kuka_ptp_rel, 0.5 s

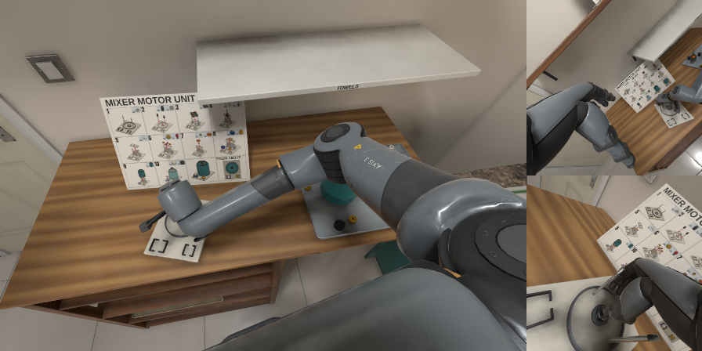R joints 62 23 -96 90 19 -61 94, 532 101 956, 3 1 -100, 97 24 4, 30, tips 17 23 124, 26 70 124, 6 70 125, -13 40 67. L joints 15 89 44 124 110 -103 25, 390 328 1487, 0 1 -100, -94 34 0, 96, tips 17 13 122, 29 -106 123, 6 -107 125, -18 -107 121. Torso joints 842. Base. Head -20 54. Camera 119 -25 1587, 56 -20 -80, -34 -94 0

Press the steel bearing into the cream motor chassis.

R: PTP_REL {A1 0.16, A2 0.54, A3 0.52, A4 0.64, A5 3.20, A6 -0.03, A7 -1.79}
R: GRIP(30.2)
L: PTP_REL {A1 0.00, A2 0.05, A3 -0.09, A4 -0.04, A5 -0.02, A6 0.07, A7 -0.03}
